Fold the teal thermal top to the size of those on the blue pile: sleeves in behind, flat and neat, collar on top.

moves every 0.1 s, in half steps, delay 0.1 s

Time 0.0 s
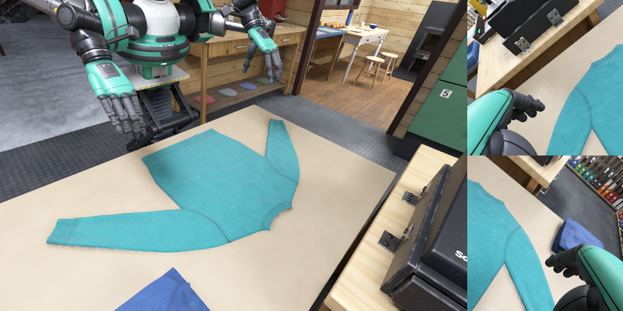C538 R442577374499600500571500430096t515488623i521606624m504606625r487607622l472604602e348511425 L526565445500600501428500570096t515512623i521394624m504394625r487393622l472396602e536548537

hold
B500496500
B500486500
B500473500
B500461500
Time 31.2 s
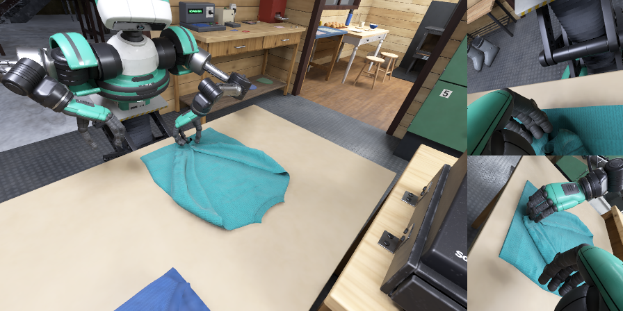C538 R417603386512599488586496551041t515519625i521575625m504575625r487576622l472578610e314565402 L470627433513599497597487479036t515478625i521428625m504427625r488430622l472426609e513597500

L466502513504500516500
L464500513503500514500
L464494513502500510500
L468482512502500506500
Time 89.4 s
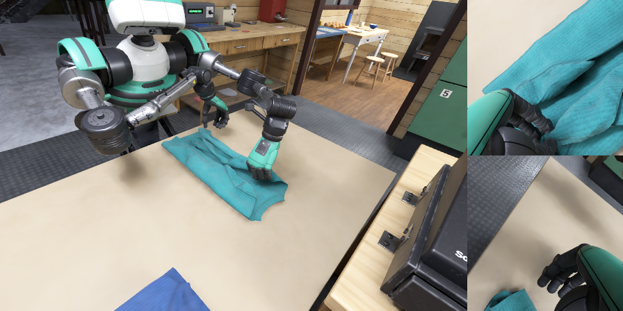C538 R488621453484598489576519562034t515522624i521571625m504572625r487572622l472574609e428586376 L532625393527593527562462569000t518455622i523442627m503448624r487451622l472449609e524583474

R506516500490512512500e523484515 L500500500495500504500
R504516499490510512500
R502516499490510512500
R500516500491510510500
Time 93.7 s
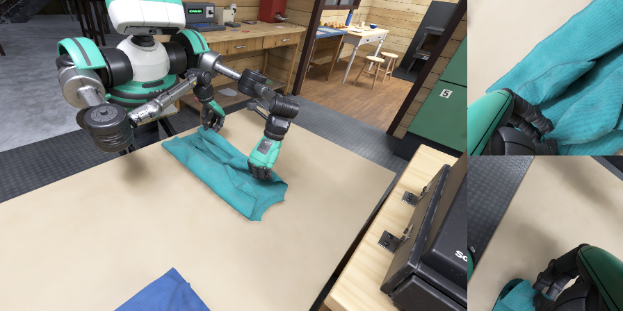C538 R484625451476596486580527553000t518545621i525559626m504558625r487554622l472556609e430584376 L532625393524594524563466570000t518455622i523442627m503448624r487451622l472449609e525584476

R487482501514492482500t501526486
R487482499514490482500
R487484499514490482500i495479491r500499500
R486486497514490482500
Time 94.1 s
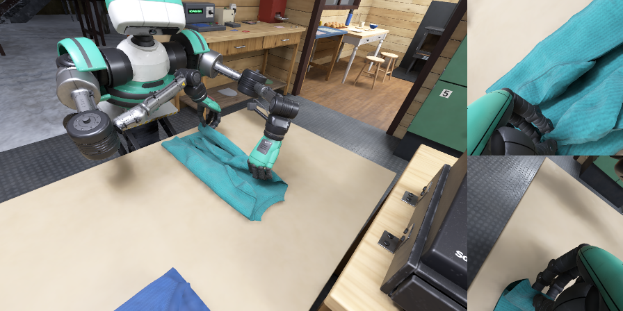C538 R483621451490599495579511560000t519545621i525559626m504558625r487553621l472555609e422587372 L532625393524594524563466570000t518455622i523442627m503448624r487451622l472449609e525584476

R484488497514490482500m501490496l500499500
R483490496514490482500e445514480
R483494494515492484500t501527485e444514481
R483494494515492484500i492482492
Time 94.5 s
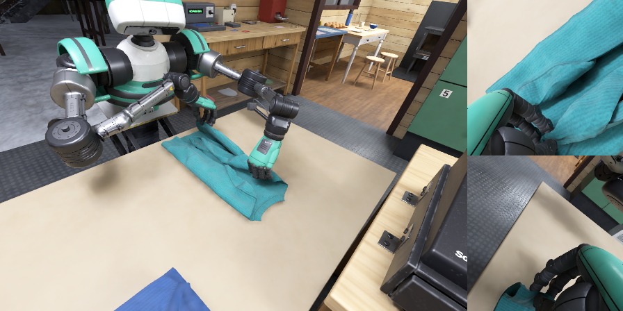C538 R480619451504600505575494566000t516546621i527555625m504559625r487553622l472554609e412591368 L532625393524594524563466570000t518455622i523442627m503448624r487451622l472449609e525584476

R483498496513492484500r500498500
R485498495512492487500
R487502494510494488500i498483492m501488495l501499500
R489502493508494488500t510524487i500482492
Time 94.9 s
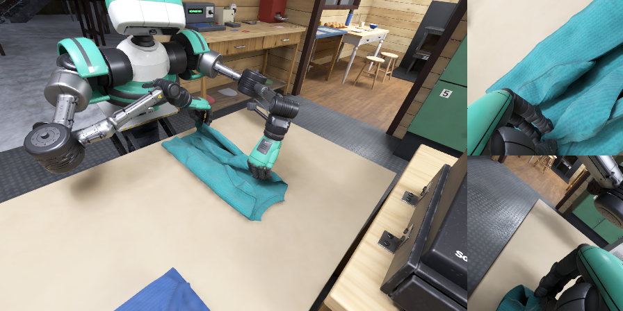C538 R477618450514598514570480568000t509548620i519555625m504560626r487552622l472554609e401594365 L532625393524594524563466570000t518455622i523442627m503448624r487451622l472449609e525584476

R492502497507496491500
R496500500t512524488
Rm500487494
Rt512524487
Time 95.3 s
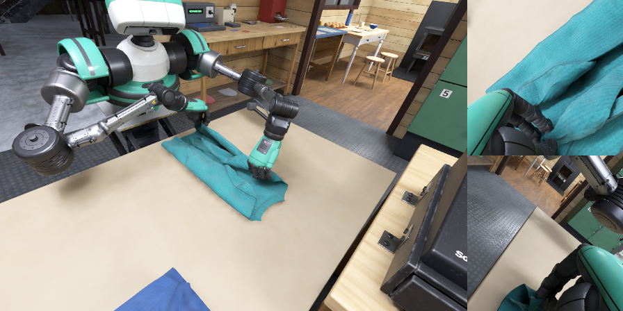C538 R476619449518596519568474569000t507549620i518555625m504561627r487552622l473553609e394596365 L532625393524594525563466570000t518455622i523442627m503448624r487451622l472449609e525584476

hold
Ri502482492
hold
Rm502486494
R495500498l500499500 L498498501502500499500
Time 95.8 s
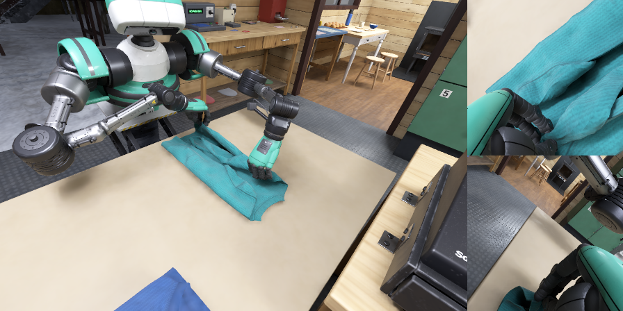C538 R476619449518597519568474569000t507549620i520550623m503561627r487552622l473553609e394596365 L532625393524594525563466570000t518455622i523442627m503448624r487451622l472449609e525584476

R491500493502500499500t512524487 L497500499
R488502490503500497500 L497500497503500497500
R488504490505500496500 L496500495505500496500
R486506490505500496500 L496500495504500494500
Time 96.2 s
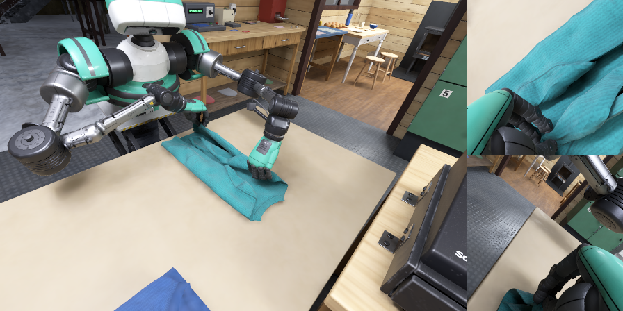C538 R475619448519596519567473569000t507549620i520549623m505561627r487552622l472553609e391596364 L532625393525593526563464569000t518455622i523442627m503448624r487451622l472449609e524584475

R486506490505500496500 L497500497504500494500
R486508490505500496500 L499500496504500494500
R486510490505500496500 L499500496505500496500
R486512490505500496500 L496500495507502495500
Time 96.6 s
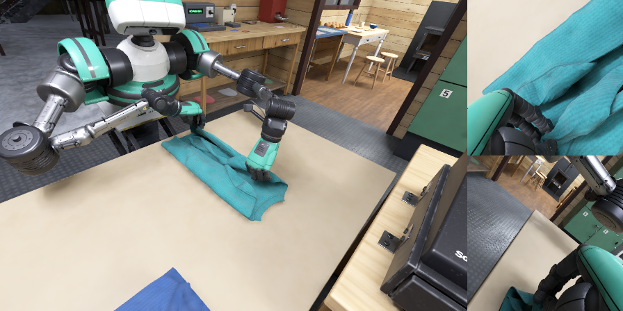C538 R472621446522595523567468568000t507549620i520549623m505561627r487552622l472552609e384597364 L532625392528591529561460568000t518455622i523442627m503448624r487451622l472449609e523583473

R488512492504500494500 L496500495506502493500
R491512493504500494500 L496500495504500494500
R492512495505500496500 L497500497504500494500
R494512496505500496500 L497500497505500496500
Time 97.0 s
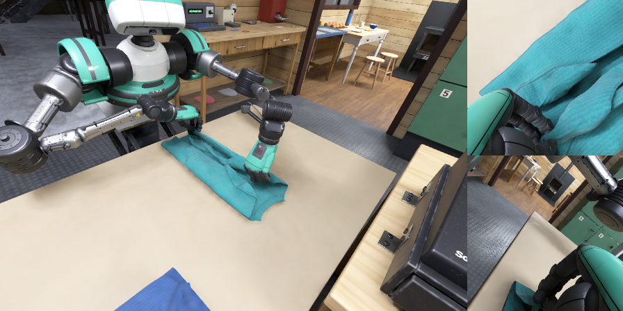C538 R470623444526593526565464566000t507549620i520549623m505561627r487552622l472552609e376597365 L531625391532589532560455566000t518455622i523442627m503448624r487451622l472449609e522582470

R494512496503500497500 L497500497505500496500
R497510497503500497500 L497500497503500497500
R497508499 L499500496503500497500
R497504499502500499500
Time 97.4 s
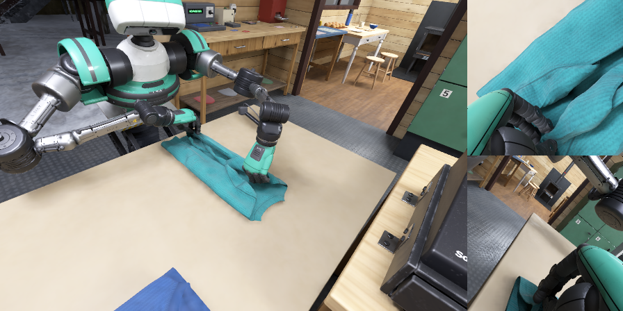C538 R469625443528592528564460565000t507549620i520549623m505561627r487552622l472552609e372598366 L530625390534587535559451564000t518455622i523442627m503448624r487451622l472449609e520581468

hold
hold
L501498502498500501500
L501496502488500509500t501476487i496522491m501506497r500499500l500499500
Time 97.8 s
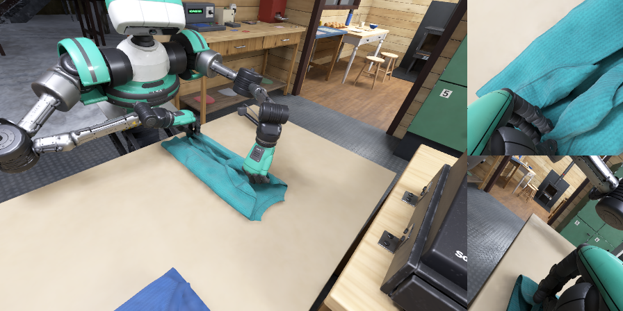C538 R469626443528591529564459565000t507549620i520549623m505561627r487552622l472552609e372598366 L530625390535587536558450564000t518455622i523442627m503448624r487451622l472449609e520581467

L501494502479500519500t499489496i497513495m501501499r500496500l500496500
L501492504475500524500t496509501i496499498m501491501r500486501l500490500
R501500502 L500492504474500527500t495509502i493500499m500495501r500492500l500493500
L499492503472500528500t496516502i497496498m500490501r500490500l500491500
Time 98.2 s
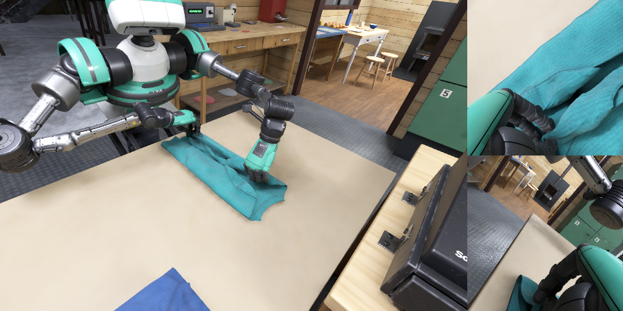C538 R469626443528591529564459565000t507549620i520549623m505561627r487552622l472552609e372598366 L530625390525593526563464569000t518455622i524441626m504446624r487447622l472445609e523584473

L497494503472500528500t497511502i498497500m500496501r500498499l501495500e518526542
L493496505472500528500t499511501i499492500m500492500r500492500l500492500
L491498505472500528500t500502500i500497500m500498500r500497500l500496500
L485500506474500527500t501505500i501493500m500493500r500492500l500492500
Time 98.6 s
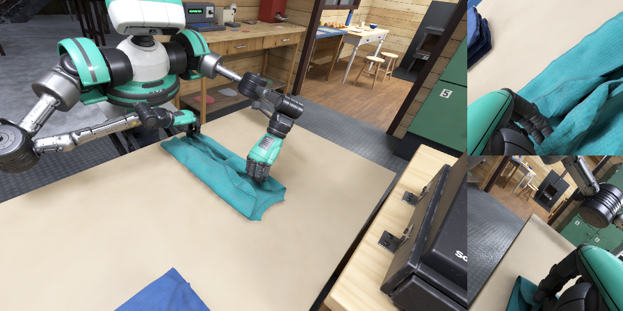C538 R469626443528591529564459565000t507549620i520549623m505561627r487552622l473552609e372598366 L529624390507600506567491574018t514471624i520438625m504437625r487438621l473436609e527590481

L481502505475500524500t501507500i501491500m500492500r500491500l500491500
L472502506478500521500m500492500
L466502506482500520500l500495500
L460502502486500514500
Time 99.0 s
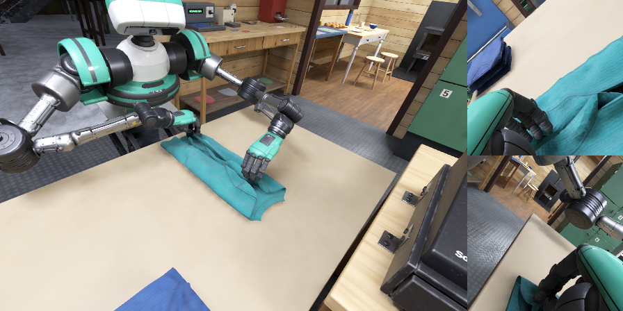C538 R469626443528591529564459565000t507549620i520549623m505561627r487552622l473552609e372598366 L524624390489599488567516573034t515477624i521428625m504429625r487428622l472426609e527598489

L458502501491500510500
L455498500
L457496499
L463492497
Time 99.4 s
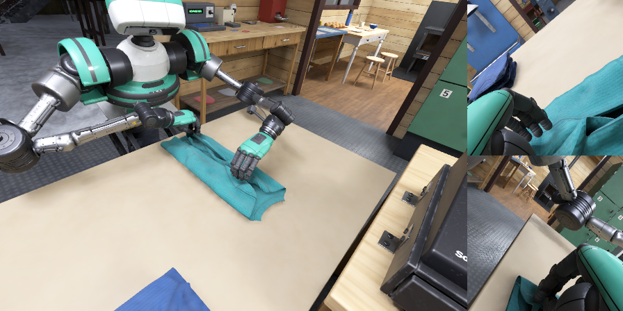C538 R469626443528591529564459565000t507549620i520549623m505561627r487552622l473552609e372598366 L515624390482597481565526571037t515479624i521427625m504427625r487426622l472424609e527603493

L469486497
L478470498502500499500e505484496
L485456499503500497500e510474492
L494444500504500494500e510466486
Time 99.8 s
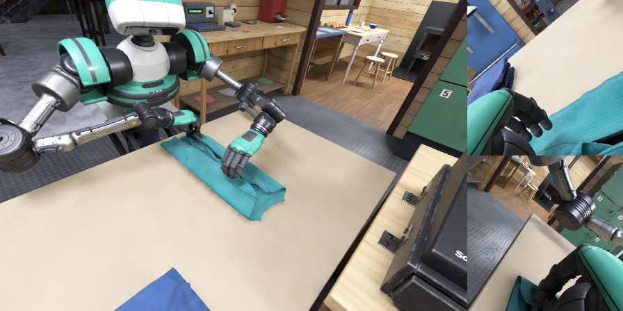C538 R469626443528591529564459565000t507549620i520549623m505561627r487552622l473552609e372598366 L509621390482597482565525572037t515479624i521427625m504427625r487426622l472424609e527602493

L500444500506500493500
L502460499
L500486500
L500498500
